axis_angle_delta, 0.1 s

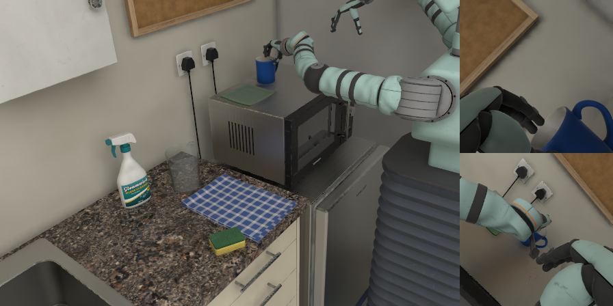R 396 -88 481, 0 0 -100, 100 0 0, 81, tips 13 -10 103, 18 89 104, 3 90 105. L 702 -71 345, 54 -13 -83, -81 20 -56, 32, tips 13 -18 105, 18 -62 105, 4 -62 105. Camera -273 1296 871, 59 -65 -49, -77 -64 -7

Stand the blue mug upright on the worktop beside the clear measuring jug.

right position: 0.0 0.0 0.0; rotation: -0.39 -0.92 -0.02 0.1
left position: 0.3 0.0 -2.3; rotation: -0.64 -0.76 -0.05 0.2; gripper: 1.2; thumb: 0.0 -0.9 -0.2; index: 0.0 0.6 -0.1; middle: 0.0 0.3 -0.1
